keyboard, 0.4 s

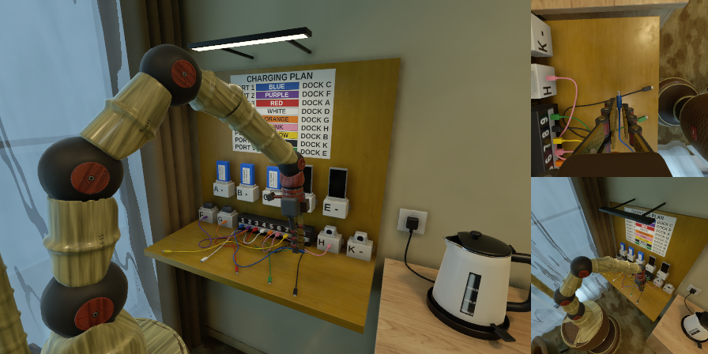R 100 441 761, 8 100 -2, -44 2 -90, 9. Base. Camera 552, 0 26 97, 100 0 0

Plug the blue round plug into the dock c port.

> a37 r27 w45 k1 q27 x9
